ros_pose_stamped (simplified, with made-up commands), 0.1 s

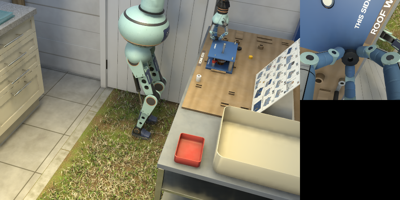R 411 -144 952, -1 0 -100, -98 19 1, 24, tips 0 -19 146, 18 10 146, -18 10 146. Base. Camera 460 -1946 1755, -18 79 -59, 96 27 8
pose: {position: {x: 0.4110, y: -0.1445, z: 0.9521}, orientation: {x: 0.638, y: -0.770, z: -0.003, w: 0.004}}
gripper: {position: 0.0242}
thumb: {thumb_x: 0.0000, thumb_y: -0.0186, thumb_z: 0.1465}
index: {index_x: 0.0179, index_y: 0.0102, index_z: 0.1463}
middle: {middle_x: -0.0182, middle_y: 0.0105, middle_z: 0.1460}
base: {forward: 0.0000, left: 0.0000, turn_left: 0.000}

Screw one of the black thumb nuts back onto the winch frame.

pose: {position: {x: 0.4102, y: -0.1439, z: 0.9522}, orientation: {x: 0.660, y: -0.751, z: -0.003, w: 0.004}}
gripper: {position: 0.0295}
thumb: {thumb_x: 0.0000, thumb_y: -0.0227, thumb_z: 0.1465}
index: {index_x: 0.0210, index_y: 0.0117, index_z: 0.1463}
middle: {middle_x: -0.0212, middle_y: 0.0125, middle_z: 0.1460}
base: {forward: -0.0001, left: -0.0002, turn_left: 0.000}
